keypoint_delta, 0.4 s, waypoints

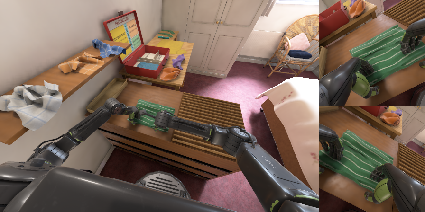R -12 602 336, -23 97 -10, 30 17 94, 45, tips 15 17 125, 21 77 125, 4 77 125, -13 77 122, -27 79 110. L -153 602 381, 13 96 -23, -30 -18 -94, 45, tips 15 -17 124, 21 -76 125, 4 -76 125, -12 -78 121, -28 -79 109. Base. Head 12 50. Camera 1314, 0 77 64, 100 0 0

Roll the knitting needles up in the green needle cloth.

R498503491496497491499502499t500500500i500501500m499501501r501500500l500500500 L498502492497497493500501501t500501500i500499500m499498500r499500500l500500500 B500500500 E499500
